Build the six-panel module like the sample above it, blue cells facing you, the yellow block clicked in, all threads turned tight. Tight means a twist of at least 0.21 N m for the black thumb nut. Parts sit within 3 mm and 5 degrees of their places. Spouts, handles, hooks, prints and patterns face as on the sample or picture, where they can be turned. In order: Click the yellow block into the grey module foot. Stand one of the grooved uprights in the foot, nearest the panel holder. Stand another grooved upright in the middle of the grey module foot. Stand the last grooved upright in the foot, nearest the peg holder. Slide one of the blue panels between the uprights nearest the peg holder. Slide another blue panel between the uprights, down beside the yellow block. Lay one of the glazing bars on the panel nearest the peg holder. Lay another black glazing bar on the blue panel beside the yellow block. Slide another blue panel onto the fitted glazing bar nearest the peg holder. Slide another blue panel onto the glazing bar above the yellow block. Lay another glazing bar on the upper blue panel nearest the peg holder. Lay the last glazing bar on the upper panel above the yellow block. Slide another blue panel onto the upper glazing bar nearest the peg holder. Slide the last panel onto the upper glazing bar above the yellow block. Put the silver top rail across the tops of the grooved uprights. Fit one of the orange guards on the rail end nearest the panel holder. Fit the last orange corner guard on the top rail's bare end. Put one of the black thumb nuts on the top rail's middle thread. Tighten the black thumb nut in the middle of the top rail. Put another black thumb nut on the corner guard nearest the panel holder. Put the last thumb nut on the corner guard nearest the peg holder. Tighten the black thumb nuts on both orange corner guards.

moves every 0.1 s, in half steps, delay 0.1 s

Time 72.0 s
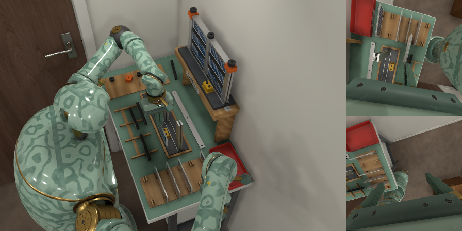C552 R531750359501600500532499405110e505700291 L490755446507598482407500464003e446709515

L533450588
L539470592502500499500
L543494586
L540508574
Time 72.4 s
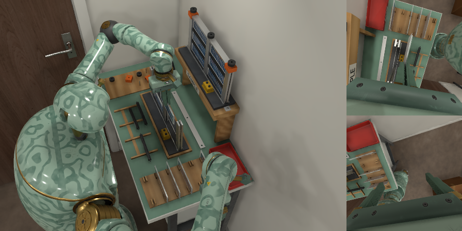C552 R531750359501600500532499405110e505700291 L497748464507598482407500464003e439708518

L523510547
L508506518
L501502502
hold
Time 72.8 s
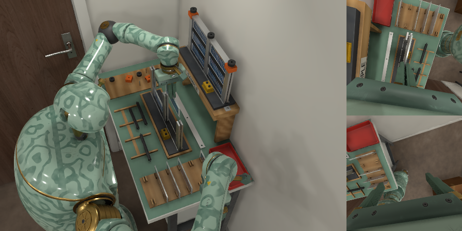C552 R531750359501600500532499405110e505700291 L500750470507598483407500464003e438709519

hold
hold
L498506501
L500512500
L500522500
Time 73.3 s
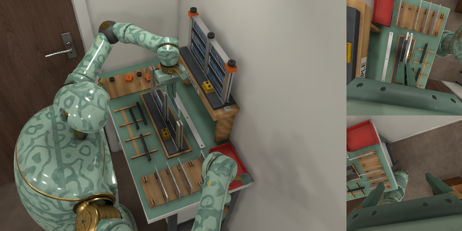C552 R531750359501600500532499405110e505700291 L501751470507598483407500464003e438709519

L497530499
L497528499
L498520501
L500510500
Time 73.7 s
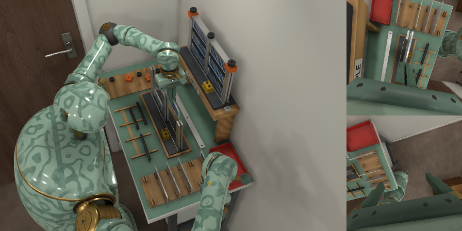C552 R531750359501600500532499405110e505700291 L501757470506598483407500464003e438712520

L500506500
hold
hold
hold
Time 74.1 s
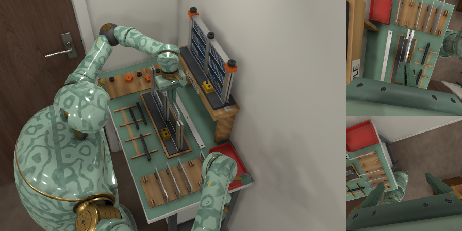C552 R531750359501600500532499405110e505700291 L501758470506598483407500464003e438713520

L497514499
L497534499
L498558501
L501572502
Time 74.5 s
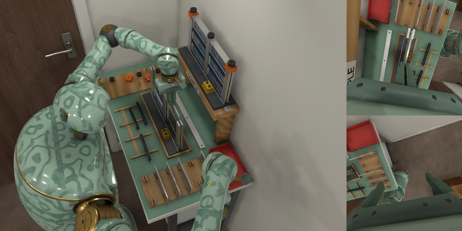C552 R531750359501600500532499405110e505700291 L500765470506598483407500464003e438716521

L500582500
L499584498e503530503
L497582499
L498582501
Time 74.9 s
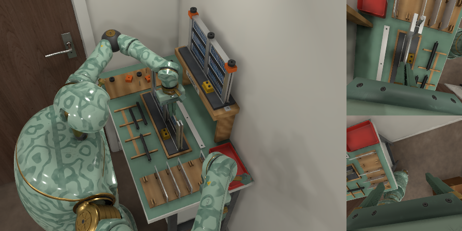C552 R531750359501600500532499405110e505700291 L500783470506598483407500464003e439723522

L498582501
L500580500
L500560500
L500538500
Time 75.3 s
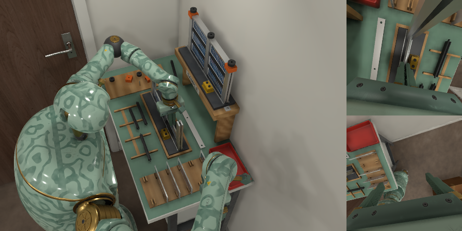C552 R531750359501600500532499405110e505700291 L500799470506598483407500464003e440730522

L498520501
L498510501
L498508501
hold
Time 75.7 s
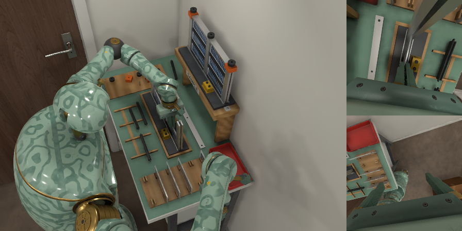C552 R531750359501600500532499405110e505700291 L500802470507598482407500464003e439732522

hold
hold
L498504501503500503535
hold
hold
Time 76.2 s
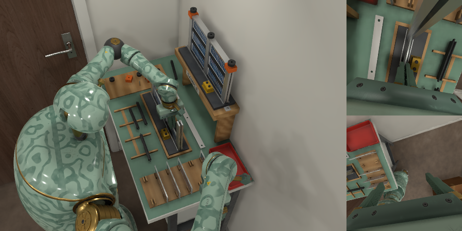C552 R531750359501600500532499405110e505700291 L500802470507598482407500464023e440732522

hold
L500484500
L500460500
L499436498501494502500
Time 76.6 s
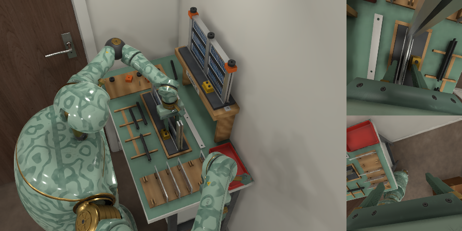C552 R531750359501600500532499405110e505700291 L500800470506598483407500464038e440730522

L497418499502482504500
L498416501502472504500
L498420501502466505500
L498422501502462505500
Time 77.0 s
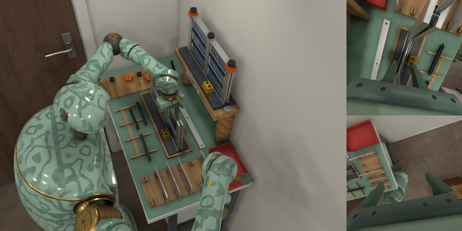C552 R531750359501600500532499405110e505700291 L500784470507599485413498450038e439723522

L500422500501462506500
L500422500501462506500
L500424500502462505500
L498424501502462505500
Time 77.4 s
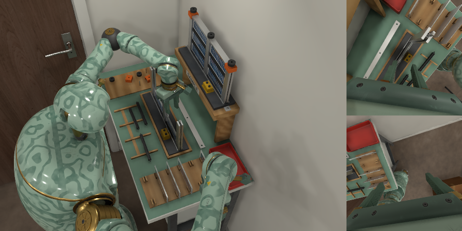C552 R531750359501600500532499405110e505700291 L500767470506599488431496428038e439716520

L498422501502462505500
L496424502502462505500e504454485
L497428503502462504500
L490436507502462504500
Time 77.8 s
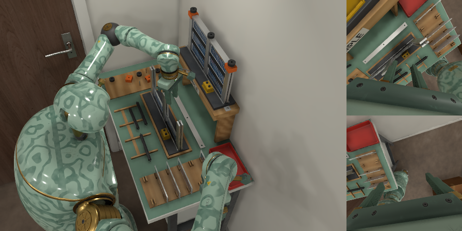C552 R531750359501600500532499405110e505700291 L500751471506599491454495411038e440707518

L480446513502462504500
L468460521503462503500
L456474529503462503500
L448486535502462504500
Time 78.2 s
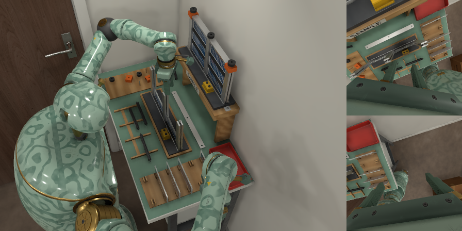C552 R531750359501600500532499405110e505700291 L495741474506600495481496402038e434704519

L446494542501462502500
L451500548503462501500
L462504552503462503500
L478506558503462503500
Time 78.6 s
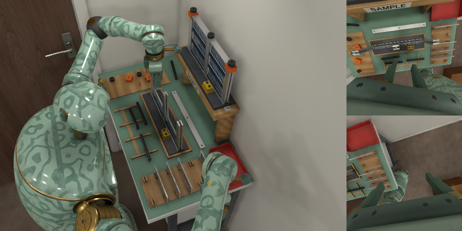C552 R531750359501600500532499405110e505700291 L485740483506600497509497400038e423707523

L494508564503462501500
L505512570503462501500
L511512574503462501500
L515512572503462501500
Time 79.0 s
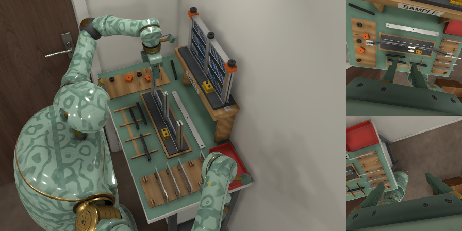C552 R531750359501600500532499405110e505700291 L484742497505600500536499407038e418710525

L518512573504462498500
L518514575504462498500
L518512575504462498500
L518512573504462498500
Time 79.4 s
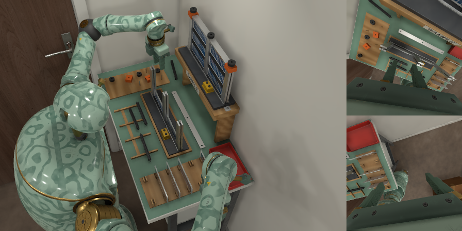C552 R531750359501600500532499405110e505700291 L487745513505600503561500421038e417711525

L519512572505462498500
L519512572505460498500
L519512572503462497500
L518512573503462497500
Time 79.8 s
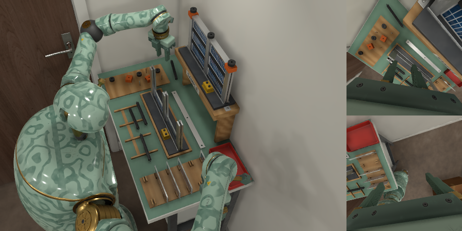C552 R531750359501600500532499405110e505700291 L491748529504600507581501441038e420713525

L518512575505462496500
L519512572505462496500
L519510572505462496500
L520510574504462494500
